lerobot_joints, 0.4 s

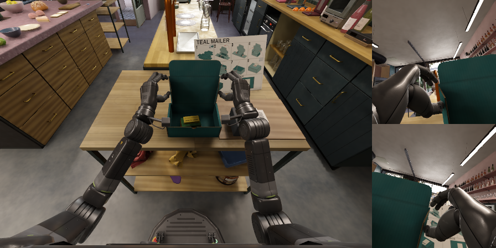R joints 14 6 -6 115 12 -25 17, 569 -150 1061, 84 37 -39, 48 -18 86, 45, tips 15 17 124, 24 77 125, 6 77 125, -10 40 66, -21 39 60. L joints 20 17 -27 112 -36 -26 77, 565 81 1060, 84 -44 -33, -45 -23 -86, 45, tips 15 -17 124, 24 -77 126, 6 -77 126, -9 -40 66, -21 -39 59. Torso joints 313. Base. Head 0 49. Camera 82 0 1400, 64 0 -77, 0 -100 0
{"right_j1.pos": 13.8, "right_j2.pos": 6.4, "right_j3.pos": -5.7, "right_j4.pos": 115.2, "right_j5.pos": 12.5, "right_j6.pos": -24.6, "right_j7.pos": 17.0, "right_grip.pos": 47, "right_thumb_x.pos": 15.0, "right_thumb_y.pos": 16.8, "right_thumb_z.pos": 124.4, "right_index_x.pos": 23.7, "right_index_y.pos": 77.0, "right_index_z.pos": 125.1, "right_middle_x.pos": 6.0, "right_middle_y.pos": 77.0, "right_middle_z.pos": 125.3, "right_ring_x.pos": -9.8, "right_ring_y.pos": 40.3, "right_ring_z.pos": 65.8, "right_little_x.pos": -21.5, "right_little_y.pos": 39.0, "right_little_z.pos": 60.0, "left_j1.pos": 19.7, "left_j2.pos": 17.0, "left_j3.pos": -27.4, "left_j4.pos": 112.2, "left_j5.pos": -36.3, "left_j6.pos": -25.7, "left_j7.pos": 77.5, "left_grip.pos": 47, "left_thumb_x.pos": 14.9, "left_thumb_y.pos": -16.9, "left_thumb_z.pos": 124.0, "left_index_x.pos": 23.7, "left_index_y.pos": -76.5, "left_index_z.pos": 125.5, "left_middle_x.pos": 6.3, "left_middle_y.pos": -77.0, "left_middle_z.pos": 125.5, "left_ring_x.pos": -9.5, "left_ring_y.pos": -39.9, "left_ring_z.pos": 66.3, "left_little_x.pos": -21.2, "left_little_y.pos": -38.8, "left_little_z.pos": 59.3, "t1.pos": 313.0, "forward.pos": 0.0, "left.pos": 0.0, "turn_left.pos": 0.0, "pan.pos": 0.0, "tilt.pos": 48.7}

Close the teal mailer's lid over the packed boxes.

{"right_j1.pos": 14.2, "right_j2.pos": -7.5, "right_j3.pos": -1.4, "right_j4.pos": 117.4, "right_j5.pos": -3.7, "right_j6.pos": -35.4, "right_j7.pos": 27.0, "right_grip.pos": 55, "right_thumb_x.pos": 15.9, "right_thumb_y.pos": 11.5, "right_thumb_z.pos": 124.3, "right_index_x.pos": 23.7, "right_index_y.pos": 80.0, "right_index_z.pos": 125.1, "right_middle_x.pos": 6.0, "right_middle_y.pos": 80.0, "right_middle_z.pos": 125.3, "right_ring_x.pos": -9.8, "right_ring_y.pos": 40.3, "right_ring_z.pos": 65.6, "right_little_x.pos": -20.4, "right_little_y.pos": 39.2, "right_little_z.pos": 59.4, "left_j1.pos": 20.1, "left_j2.pos": 12.8, "left_j3.pos": -27.7, "left_j4.pos": 113.9, "left_j5.pos": -35.3, "left_j6.pos": -39.2, "left_j7.pos": 83.1, "left_grip.pos": 55, "left_thumb_x.pos": 16.1, "left_thumb_y.pos": -11.7, "left_thumb_z.pos": 124.6, "left_index_x.pos": 23.7, "left_index_y.pos": -79.5, "left_index_z.pos": 125.5, "left_middle_x.pos": 6.3, "left_middle_y.pos": -80.0, "left_middle_z.pos": 125.5, "left_ring_x.pos": -9.5, "left_ring_y.pos": -39.9, "left_ring_z.pos": 66.4, "left_little_x.pos": -20.9, "left_little_y.pos": -38.9, "left_little_z.pos": 59.1, "t1.pos": 313.5, "forward.pos": 0.0, "left.pos": 0.2, "turn_left.pos": 0.0, "pan.pos": 0.1, "tilt.pos": 48.6}
